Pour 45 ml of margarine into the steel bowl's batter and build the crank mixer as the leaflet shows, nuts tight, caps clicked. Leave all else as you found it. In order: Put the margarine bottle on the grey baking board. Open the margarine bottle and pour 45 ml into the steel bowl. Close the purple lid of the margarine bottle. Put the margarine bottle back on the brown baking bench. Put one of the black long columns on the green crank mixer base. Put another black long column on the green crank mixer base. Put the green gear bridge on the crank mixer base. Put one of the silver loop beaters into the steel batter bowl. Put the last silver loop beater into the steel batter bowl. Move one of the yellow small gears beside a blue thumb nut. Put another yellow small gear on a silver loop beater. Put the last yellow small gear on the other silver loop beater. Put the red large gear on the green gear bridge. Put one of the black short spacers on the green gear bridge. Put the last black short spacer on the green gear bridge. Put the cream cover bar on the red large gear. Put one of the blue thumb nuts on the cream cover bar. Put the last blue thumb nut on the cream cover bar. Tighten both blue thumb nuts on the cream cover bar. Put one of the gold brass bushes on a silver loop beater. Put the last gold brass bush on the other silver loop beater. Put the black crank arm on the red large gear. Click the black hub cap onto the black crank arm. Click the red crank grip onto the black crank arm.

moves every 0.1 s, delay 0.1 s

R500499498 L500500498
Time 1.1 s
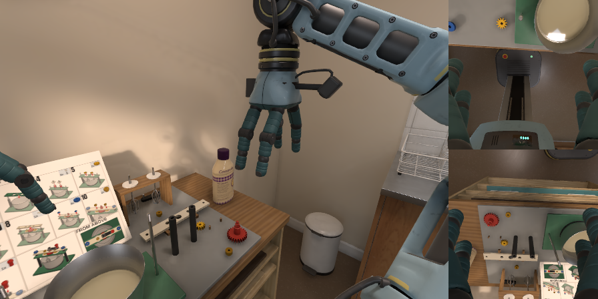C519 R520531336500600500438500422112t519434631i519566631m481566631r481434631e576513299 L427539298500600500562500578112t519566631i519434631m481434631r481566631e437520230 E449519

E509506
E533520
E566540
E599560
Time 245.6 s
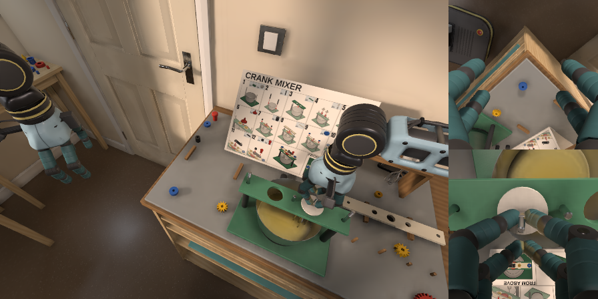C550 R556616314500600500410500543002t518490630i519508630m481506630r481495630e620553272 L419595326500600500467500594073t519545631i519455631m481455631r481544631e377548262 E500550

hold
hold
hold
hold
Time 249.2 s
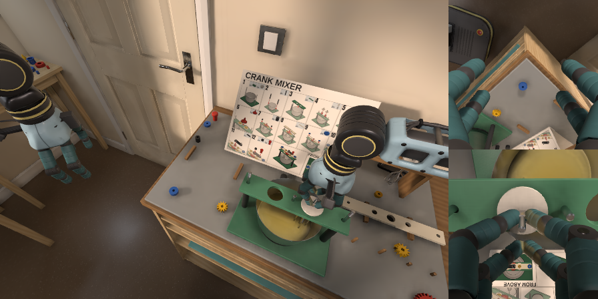C550 R556617314500600500410500543002t518490630i519508630m481506630r481495630e620553273 L419595326500600500467500594073t519545631i519455631m481455631r481544631e377548262 E500550

R501504500
R501500500
hold
hold
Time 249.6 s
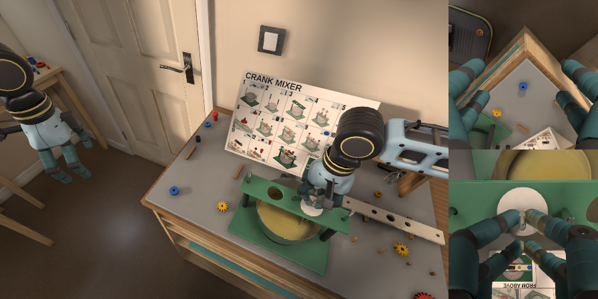C550 R556618310500600500409500542002t518490630i519508630m481506630r481495630e620554269 L419595321500600500466500594073t519545631i519455631m481455631r481544631e378548257 E500550

hold
hold
hold
hold
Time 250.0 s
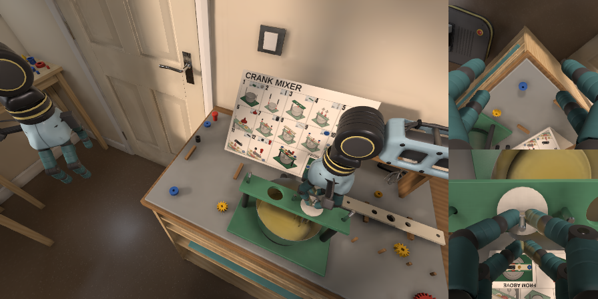C550 R556617314500600500410500543002t519490630i519508630m481506630r481495630e620554273 L419595326500600500467500594073t519545631i519455631m481455631r481544631e377548263 E500550

hold
hold
hold
R501499499
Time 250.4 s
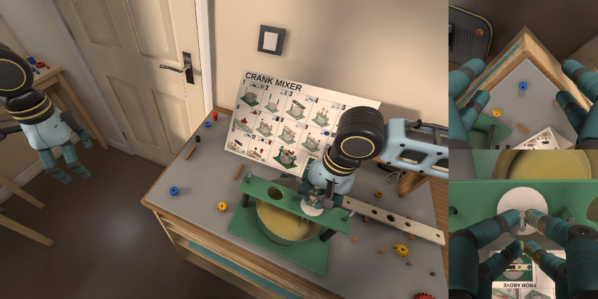C550 R556617314500600500410500543002t519490630i519508630m481506630r481495630e620554273 L419595326500600500467500594073t519545631i519455631m481455631r481544631e377548263 E500550

R501497499
hold
R500500498
R500503498
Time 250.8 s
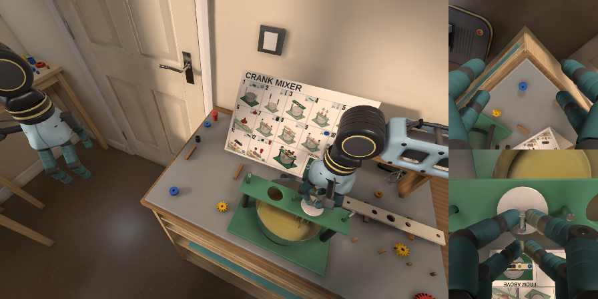C550 R557617314501600500410500543002t518490630i519508630m481506630r481495630e620553272 L419595326500600500467500594073t519545631i519455631m481455631r481544631e377548262 E500550

R500505498
R500504499
R501499499
R501499500
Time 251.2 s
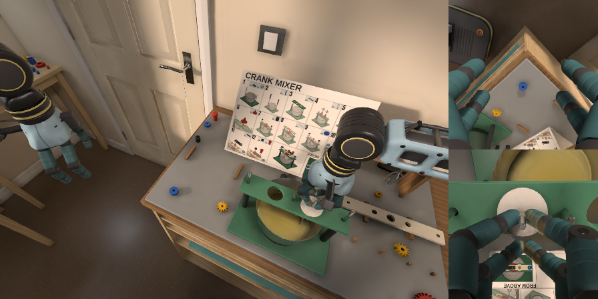C550 R556618314500600500410500543002t518490630i519508630m481506630r481495630e620554273 L419595326500600500467500594073t519545631i519455631m481455631r481544631e377548263 E500550

hold
hold
hold
hold
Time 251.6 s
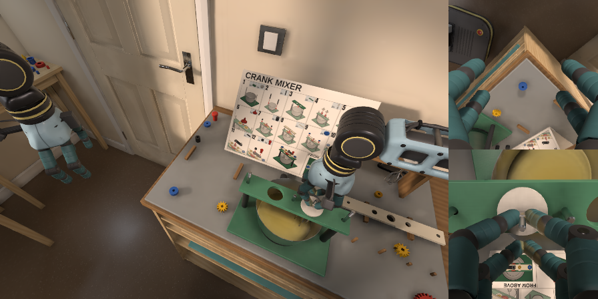C550 R556617314500600500410500543002t518490630i519508630m481506630r481495630e620554272 L419595326500600500467500594073t519545631i519455631m481455631r481544631e377548262 E500550

hold
hold
hold
hold
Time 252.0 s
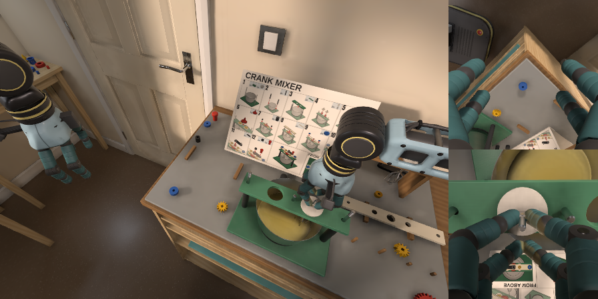C550 R556617314500600500410500543002t518490630i519508630m481506630r481495630e620554272 L419595326500600500467500594073t519545631i519455631m481455631r481544631e377548262 E500550

hold
R500498499
R500497500
R500499500
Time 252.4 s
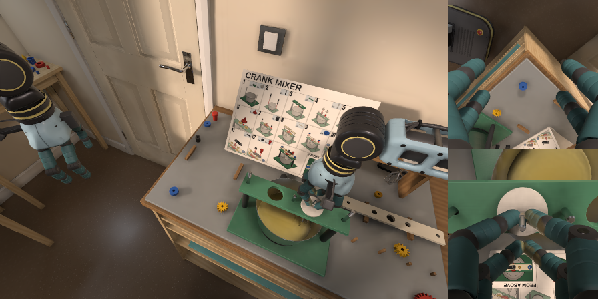C550 R556617314501600500410500543002t518490630i519508630m481506630r481495630e620554273 L419595326500600500467500594073t519545631i519455631m481455631r481544631e377548262 E500550

R500502499
R500504499
R500505499
R500499499t500510496i500488495
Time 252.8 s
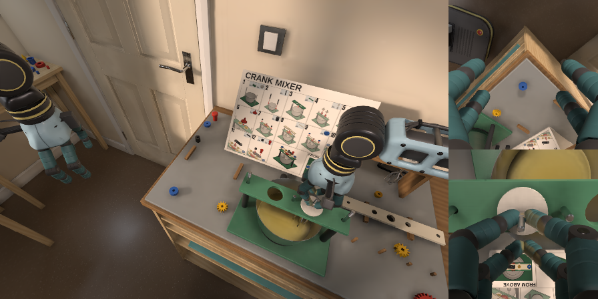C550 R556617314500600500410500543002t518490630i519507629m481506630r481495630e620554273 L419595326500600500467500594073t519545631i519455631m481455631r481544631e377548262 E500550

hold
hold
hold
hold
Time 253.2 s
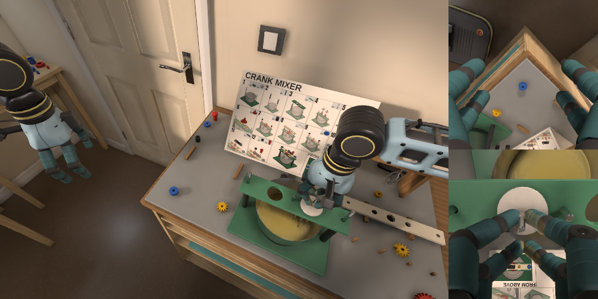C550 R556617314500600500410500543002t518490630i519508630m481506630r481495630e620554273 L419595326500600500467500594073t519545631i519455631m481455631r481544631e377548262 E500550

hold
hold
hold
hold
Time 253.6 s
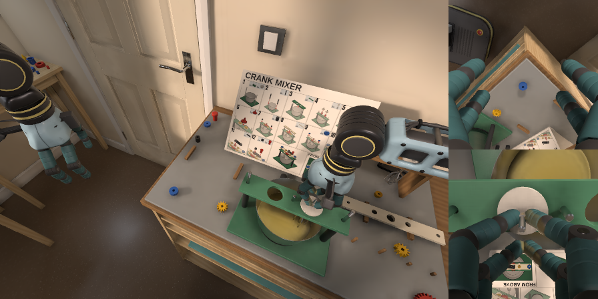C550 R556617314500600500410500543002t518491630i519508630m481506630r481495630e620554273 L419595326500600500467500594073t519545631i519455631m481455631r481544631e377548262 E500550

hold
hold
R500499499
R501498499
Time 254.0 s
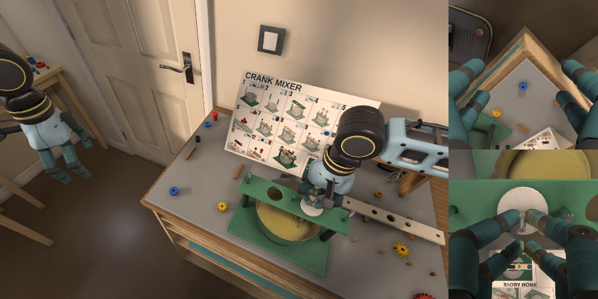C550 R556617314500600500410500543002t518491630i519509630m481506630r481495630e620554273 L419595326500600500467500594073t519545631i519455631m481455631r481544631e377548262 E500550

R501499498
R501501498
R501504498
R501505499
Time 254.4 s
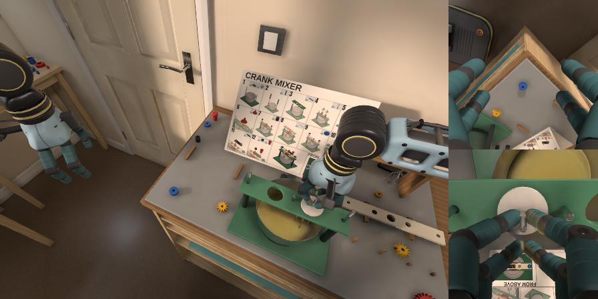C550 R556617314500600500410500543002t518491630i519509630m481506630r481495630e620554272 L419595326500600500467500594073t519545631i519455631m481455631r481544631e377548262 E500550

R501504499
R501499499
R501499500
hold
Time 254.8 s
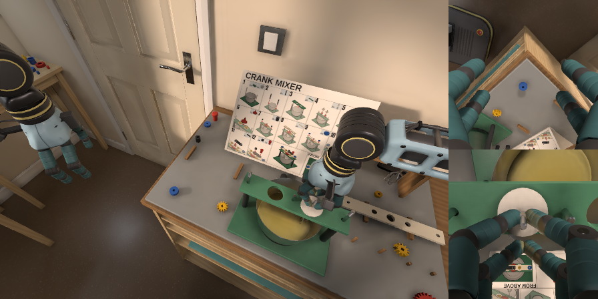C550 R557617314500600500410500543002t518491630i519509630m481506630r481495630e620554273 L419595326500600500467500594073t519545631i519455631m481455631r481544631e378548263 E500550

hold
hold
hold
hold
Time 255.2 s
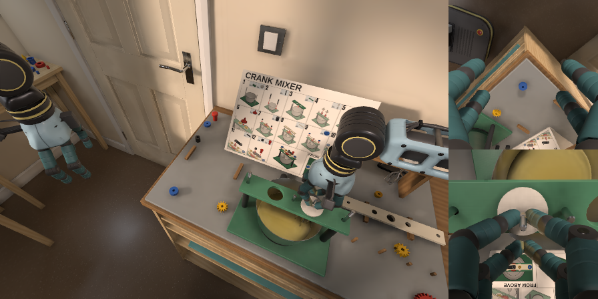C550 R556617314500600500410500543002t518491630i519509630m481506630r481495630e620554272 L419595326500600500467500594073t519545631i519455631m481455631r481544631e377548262 E500550

hold
hold
hold
Ri500486494
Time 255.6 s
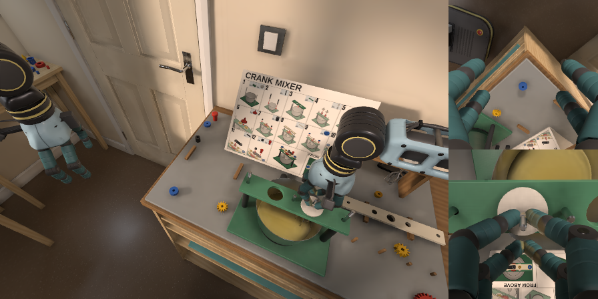C550 R557617314500600500410500543002t518491630i519509630m481506630r481495630e620554272 L419595326500600500467500594073t519545631i519455631m481455631r481544631e377548262 E500550

R501499500
R501497500
R501499501
R500502500
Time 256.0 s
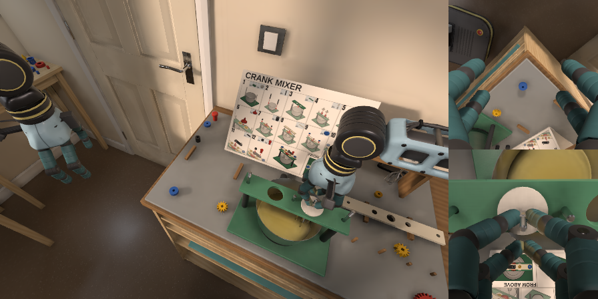C550 R557617314500600500410500543002t518491630i519509631m481506630r481495630e620554272 L419595326500600500467500594073t519545631i519455631m481455631r481544631e377548262 E500550

R500504500
R501505500
R501504500
R501500500
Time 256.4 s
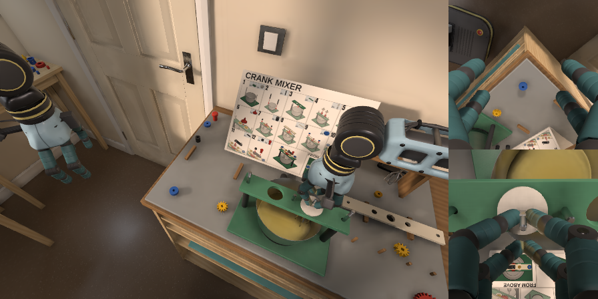C550 R557617315500600500410500543002t519491630i519509630m481506630r481495630e620554273 L419595326500600500467500594073t519545631i519455631m481455631r481544631e377548263 E500550

hold
hold
hold
hold
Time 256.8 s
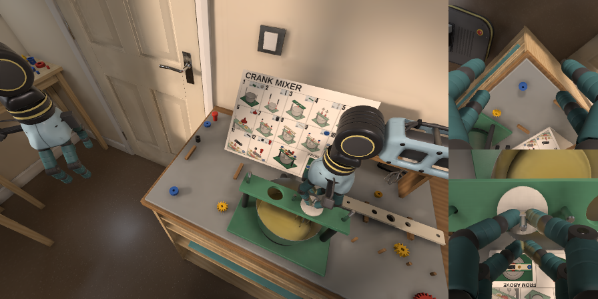C550 R557617315500600500410500543002t519491630i519509630m481506630r481495630e620554273 L419595326500600500467500594073t519545631i519455631m481455631r481544631e377548263 E500550

hold
hold
hold
hold
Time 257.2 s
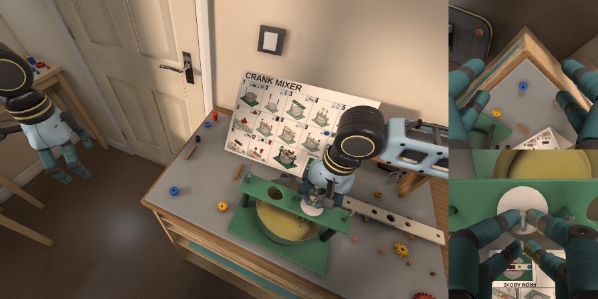C550 R557617315500600500410500543002t519491630i519509631m481506630r481495630e620554273 L419595326500600500467500594073t519545631i519455631m481455631r481544631e377548263 E500550

hold
R501499499
R500498499
R500498498
